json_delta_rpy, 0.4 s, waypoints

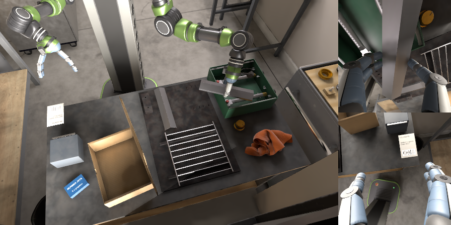R 373 -142 219, 48 13 -87, 26 -97 0, 126, tips 0 -75 146, 12 74 147, -12 74 147. L 379 625 152, -1 1 -100, 98 -22 -1, 54, tips 0 37 145, 12 -33 147, -12 -34 146. Base. Camera 1009 386 982, -50 -2 -86, -5 100 0

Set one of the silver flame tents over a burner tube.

{"right": {"position": {"x": 0.0, "y": -0.2, "z": -0.1}}, "left": {"position": {"x": -18.6, "y": 116.5, "z": -17.4}, "rotation": {"roll": -0.2, "pitch": -0.4, "yaw": 30.2}, "grip": 0.31, "thumb": {"thumb_x": 0.0, "thumb_y": -9.8, "thumb_z": -1.2}, "index": {"index_x": 0.0, "index_y": 7.9, "index_z": -1.1}, "middle": {"middle_x": 0.0, "middle_y": 6.6, "middle_z": -1.1}}}
